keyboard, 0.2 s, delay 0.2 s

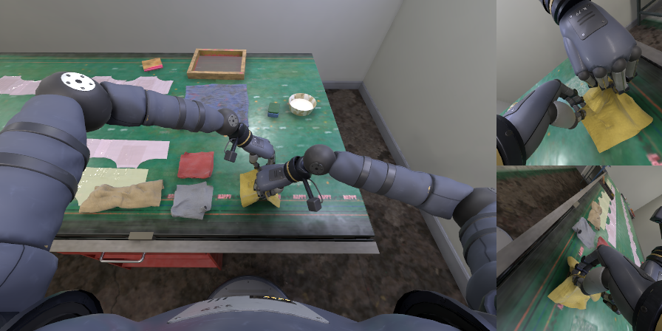R 57 574 291, -3 99 12, -100 -3 0, 0, tips 15 40 123, 23 53 125, 5 50 125, -10 43 56, -22 42 51. L 45 576 390, 2 100 -4, -100 2 2, 0, tips 16 -41 123, 24 -56 126, 5 -55 125, -10 -43 56, -22 -42 51. Base. Head 0 55. Camera 1500, 0 82 57, 100 0 0

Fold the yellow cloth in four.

R> r10 s1 L> d4 r10 w1
